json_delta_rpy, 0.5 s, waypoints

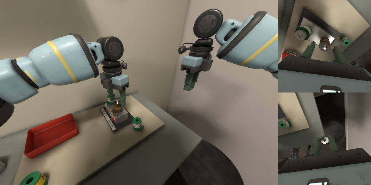R 550 -288 189, 0 0 -100, 40 -92 0, 25. L 593 16 126, -1 0 -100, -70 -71 1, 60. Base. Camera 246 -17 364, 85 -16 -51, -19 -98 0

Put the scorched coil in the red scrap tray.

{"right": {"position": {"x": -0.1, "y": 0.0, "z": 0.1}, "rotation": {"roll": 0.2, "pitch": 0.0, "yaw": 0.3}, "grip": 0.14}, "left": {"position": {"x": -0.7, "y": -0.4, "z": -20.4}}, "base": {"forward": -0.5, "left": -0.4, "turn_left": 0.0}}
